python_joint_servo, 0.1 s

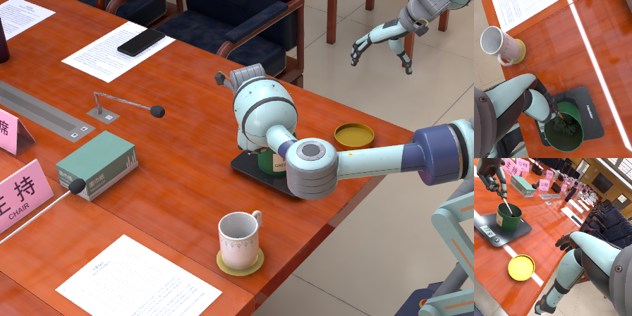R joints 100 40 -89 129 -116 82 -104, 465 -73 965, -1 0 -100, 97 26 -1, 96, tips 15 -21 117, 21 115 119, 4 116 120, -13 115 117. L joints 86 49 -83 85 92 -90 141, 595 259 884, 13 -67 -73, 22 -70 68, 0, tips 16 -41 123, 17 -53 125, 7 -45 63, -10 -44 56. Torso joints 316. Camera -331 1417 2041, 51 -59 -63, -78 -62 -5
right.servo_j([1.740, 0.703, -1.548, 2.253, -2.016, 1.426, -1.809])
right.gripper.move(0.096)
right.move_thumb(0.015, -0.021, 0.117)
right.move_index(0.021, 0.115, 0.119)
right.move_middle(0.004, 0.116, 0.120)
right.move_ring(-0.013, 0.115, 0.117)
left.servo_j([1.492, 0.856, -1.448, 1.479, 1.612, -1.576, 2.452])
left.gripper.move(0.000)
left.move_thumb(0.016, -0.041, 0.123)
left.move_index(0.017, -0.053, 0.125)
left.move_middle(0.007, -0.045, 0.063)
left.move_ring(-0.010, -0.044, 0.056)
torso.move(0.316)

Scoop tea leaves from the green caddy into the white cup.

right.servo_j([1.741, 0.701, -1.548, 2.253, -2.016, 1.427, -1.808])
right.move_thumb(0.015, -0.022, 0.118)
right.move_index(0.021, 0.116, 0.119)
left.servo_j([1.445, 0.913, -1.396, 1.460, 1.690, -1.519, 2.368])
left.move_thumb(0.020, -0.059, 0.116)
left.move_index(0.020, -0.034, 0.116)
